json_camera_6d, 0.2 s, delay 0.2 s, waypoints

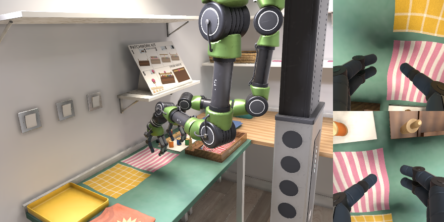R 57 156 1472, 7 96 28, 80 11 -58, 38, tips 0 -28 145, 12 27 146, -12 27 146. L -48 200 1338, 6 96 27, -80 -11 58, 38, tips 0 28 145, 12 -27 147, -12 -27 147. Base. Camera 670, -6 -96 -28
{"right": {"position": [0.057, 0.156, 1.472], "rotation": [0.590, -0.260, 0.764, 0.805, 0.112, -0.583], "gripper": 0.038, "thumb": [0.000, -0.028, 0.145], "index": [0.012, 0.027, 0.146], "middle": [-0.012, 0.027, 0.146]}, "left": {"position": [-0.048, 0.200, 1.338], "rotation": [-0.591, 0.255, -0.765, -0.804, -0.110, 0.584], "gripper": 0.038, "thumb": [0.000, 0.028, 0.145], "index": [0.012, -0.027, 0.147], "middle": [-0.012, -0.027, 0.147]}, "base": [0.000, 0.000, 0.000]}

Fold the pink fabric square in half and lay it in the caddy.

{"right": {"position": [0.024, 0.182, 1.509], "rotation": [0.581, -0.255, 0.773, 0.811, 0.112, -0.574], "gripper": 0.038, "thumb": [0.000, -0.028, 0.145], "index": [0.012, 0.027, 0.146], "middle": [-0.012, 0.027, 0.146]}, "left": {"position": [-0.082, 0.227, 1.375], "rotation": [-0.583, 0.257, -0.771, -0.810, -0.112, 0.576], "gripper": 0.038, "thumb": [0.000, 0.028, 0.145], "index": [0.012, -0.027, 0.147], "middle": [-0.012, -0.027, 0.147]}, "base": [0.000, 0.000, 0.000]}
